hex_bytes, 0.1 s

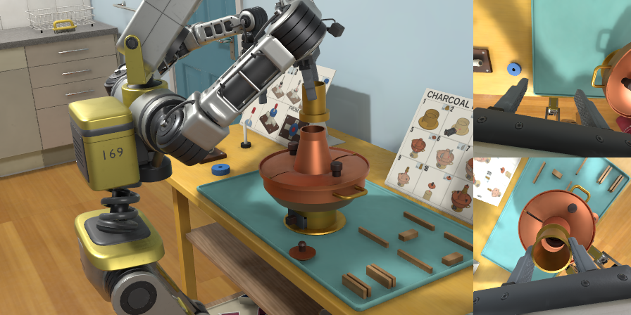R 158 371 1393, 18 98 -4, -25 0 -97, 54. L 30 443 1651, 0 100 0, 33 0 -94, 79. Base. Camera 712, -2 35 94, 100 6 0

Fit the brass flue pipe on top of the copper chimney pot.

7EE80A8267FE7FF80898C800800800800800800491800800800
